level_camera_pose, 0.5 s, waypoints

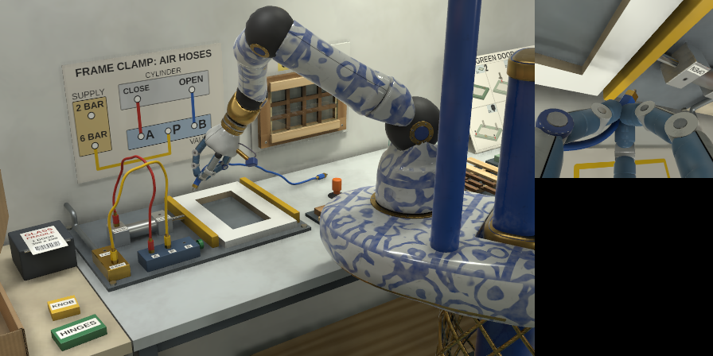R -177 661 1619, -52 84 11, -73 -38 -56, 1, tips 0 -10 146, 4 2 144, -9 6 146. Base. Camera 1587, -1 38 92, 100 2 0
R456665655448584511427462444001t500500500i500500500m500500500 B500500500

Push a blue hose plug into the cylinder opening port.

R441666645467591526432496427000t500506497i495497498m507494496
